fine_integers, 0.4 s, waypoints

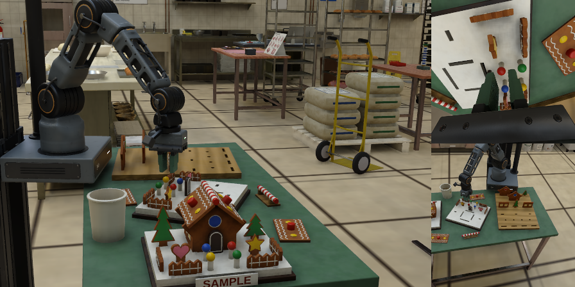R 422 -253 120, 1 -1 -100, -97 25 -1, 19. Base. Camera 551 -1713 559, 0 97 -25, 100 0 1
42213,-25278,11984,19193,-24835,198,1912,0,0,0

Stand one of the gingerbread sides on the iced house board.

40905,-9818,13282,20569,-23843,167,1912,1,0,-2
